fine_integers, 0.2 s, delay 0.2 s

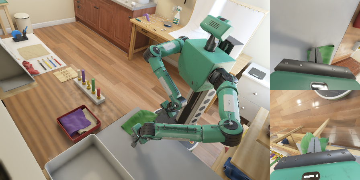R 422 158 824, 26 -38 -89, -34 82 -46, 2. L 668 275 823, 14 -44 -88, 35 -81 46, 2. Base. Camera 983 761 1727, -35 -65 -67, -92 36 14
42216,15807,82400,-5989,28264,-6568,175,66757,27490,82324,26067,5215,703,172,0,0,0

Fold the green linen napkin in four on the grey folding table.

42241,15941,82388,-6003,28075,-7193,0,66763,27577,82400,25330,5049,862,6,6,-13,-3
